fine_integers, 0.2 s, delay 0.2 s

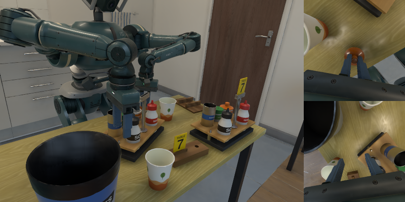R 540 -283 863, -1 0 -100, -96 27 1, 56. L 300 55 764, 0 0 -100, -82 -57 0, 16. Base. Camera 941 -614 1155, -62 69 -37, 73 68 5
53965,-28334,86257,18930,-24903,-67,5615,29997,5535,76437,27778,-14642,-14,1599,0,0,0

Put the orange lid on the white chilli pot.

53964,-28342,86256,18942,-24898,-70,5615,33778,-832,82414,27789,-14647,-1,774,5,-20,-5
